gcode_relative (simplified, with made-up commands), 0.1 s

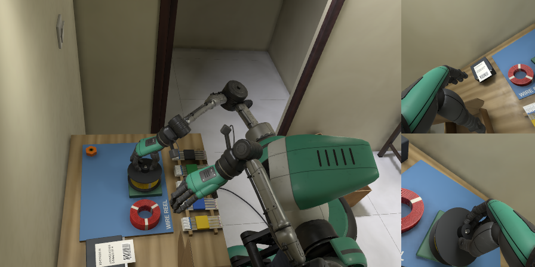R 547 -314 108, 1 2 -100, 98 -20 0, 27, tips 16 24 124, 21 66 125, 4 66 125, -12 61 122, -28 63 109. L 472 -13 318, 0 0 -100, -100 0 0, 96, tips 15 12 123, 21 -106 124, 4 -106 125, -13 -107 122, -28 -104 102. Base. Camera 741 538 1154, -29 -66 -69, -95 27 15

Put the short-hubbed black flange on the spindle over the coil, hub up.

T1 G91 G1 X0.2 Y0.1 Z-0.4 A0.0 B0.0 C0.0 S11.2
T1 M100 (index) 0.5 1.1 0.9
